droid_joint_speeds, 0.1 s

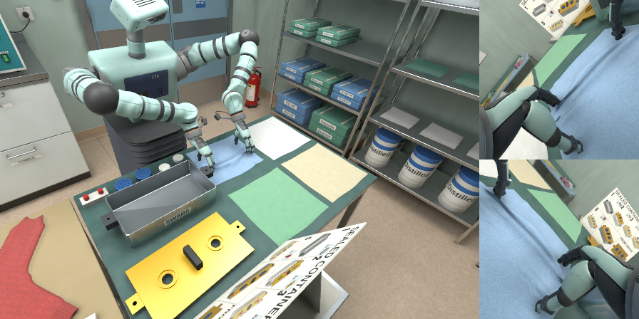R joints 115 31 -102 106 -146 84 -92, 503 28 854, 2 0 -100, 100 -1 2, 75, tips 13 -4 104, 17 81 105, 3 86 105. L joints -57 146 53 119 63 -51 111, 505 217 855, 2 0 -100, -100 1 -2, 73, tips 13 4 104, 17 -77 105, 3 -86 105. Torso joints 171. Base. Camera 1127 -379 1517, -56 52 -65, 64 76 6

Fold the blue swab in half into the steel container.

[0.00, 0.00, 0.00, 0.00, 0.00, 0.00, 0.00, 0.33, 0.004, -0.058, 0.000, 0.000, -0.042, -0.001, 0.000, -0.037, 0.003, 0.00, 0.00, 0.00, 0.00, 0.00, 0.00, 0.00, 0.36, 0.002, 0.049, 0.002, -0.002, 0.019, -0.003, -0.002, 0.030, -0.003, 0.000, 0.000, 0.000, 0.00]
